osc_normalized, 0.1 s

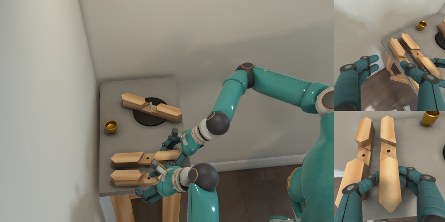R 573 -58 26, 64 21 -74, 31 -95 0, 32, tips 0 -24 144, 12 25 146, -12 25 146. L 588 108 134, 66 -17 -73, -25 -97 1, 47, tips 0 33 146, 12 -31 147, -12 -31 147. Base. Camera 417 574 1047, 15 -62 -77, -97 -24 0

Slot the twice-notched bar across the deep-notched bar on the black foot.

[0.000, 0.000, 0.027, 0.000, 0.000, 0.000, 0.73, 0.000, 0.000, 0.000, 0.000, 0.000, 0.000, 0.000, 0.000, 0.000, 0.000, 0.000, 0.000, 0.000, 0.000, 0.000, 0.25, 0.000, 0.000, 0.000, 0.000, 0.000, 0.000, 0.000, 0.000, 0.000, 0.000, 0.000, 0.000]
